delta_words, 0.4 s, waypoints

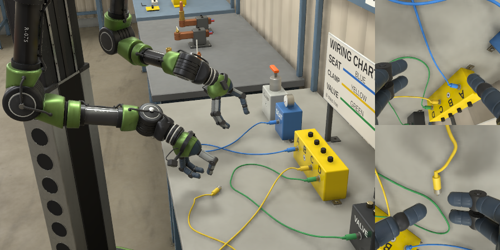R 13 785 1236, 46 89 1, -74 39 55, 23, tips 0 -21 129, 12 20 131, -12 20 130. L 120 716 1473, 42 88 -22, 79 -24 56, 75, tips 0 47 146, 12 -46 147, -12 -45 147. Base. Camera 849, -2 45 89, 100 5 0

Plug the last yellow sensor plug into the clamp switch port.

R right 23 down 52 near 7 tipaway 1 cw 4 tipleft 26 open 1t500500500i500500500m500500500 L right 0 close 1t500500500i500500500m500500499
